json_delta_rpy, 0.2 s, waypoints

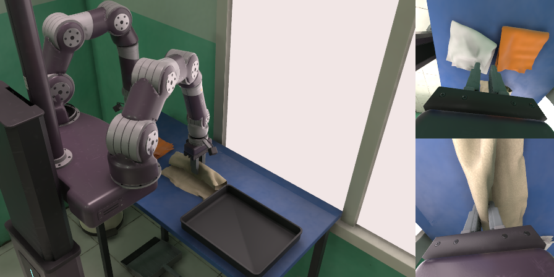R 439 -40 32, -1 0 -100, -100 -1 1, 21. L 337 168 88, 1 0 -100, 100 1 1, 22. Base. Camera -444 -913 1041, 60 56 -58, 69 -72 1

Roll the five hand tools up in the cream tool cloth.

{"right": {"position": {"x": 0.1, "y": -0.3, "z": 0.3}, "rotation": {"roll": 0.0, "pitch": -0.1, "yaw": 0.0}, "grip": 0.12}, "base": {"forward": 0.0, "left": 0.1, "turn_left": 0.0}}
